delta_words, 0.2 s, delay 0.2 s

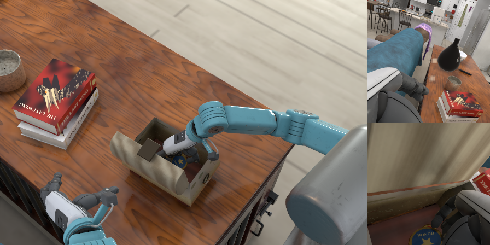R 24 1167 687, 12 99 -1, -99 12 6, 27, tips 16 19 107, 16 77 108, 6 45 62. L -168 815 425, 24 56 79, 97 -8 -24, 96, tips 15 12 123, 21 -106 124, 4 -106 125. Camera 1263, 2 82 58, 100 -3 0

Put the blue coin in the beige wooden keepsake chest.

R right 4 down 46 tipaway 0 close 15t500505498i501494499m500500500
